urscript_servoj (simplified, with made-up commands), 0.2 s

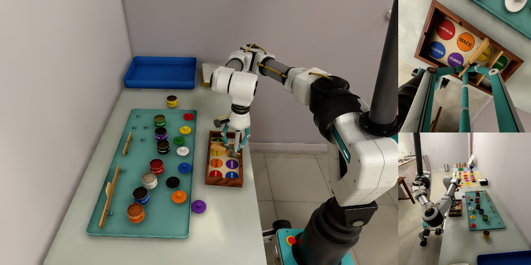R joints 92 63 -67 136 -87 102 -14, 373 -192 43, 2 0 -100, -6 -100 0, 0, tips 0 -7 199, 3 4 199, -3 4 198. Torso joints 169. Base. Camera 482 488 753, 2 -74 -67, -100 -3 0
servoj([1.5996, 1.0919, -1.1745, 2.3806, -1.5216, 1.7783, -0.2387])
rq_move(255)
set_thumb([0.000, -0.007, 0.199])
set_index([0.003, 0.004, 0.199])
set_middle([-0.003, 0.004, 0.198])
set_torso([0.169])
set_base([0.000, 0.000, 0.0000])

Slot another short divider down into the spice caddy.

servoj([1.6032, 1.0875, -1.1730, 2.3788, -1.5160, 1.7820, -0.2352])
rq_move(187)
set_thumb([0.000, 0.021, 0.186])
set_index([-0.028, -0.016, 0.179])
set_middle([0.029, -0.017, 0.179])
